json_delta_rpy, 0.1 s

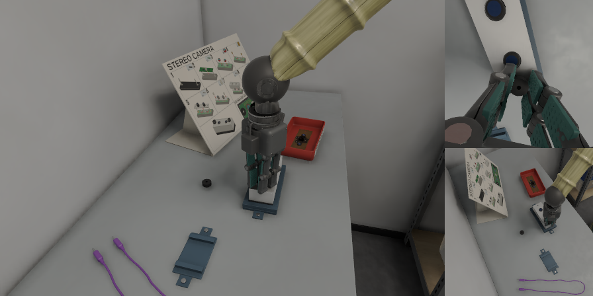R 779 -61 79, 0 0 -100, -91 41 0, 20. Camera 609 433 498, 40 -74 -54, -89 -45 -5

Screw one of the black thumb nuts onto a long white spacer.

{"arm": {"rotation": {"roll": 0.2, "pitch": -0.1, "yaw": -11.4}, "grip": 0.14}}
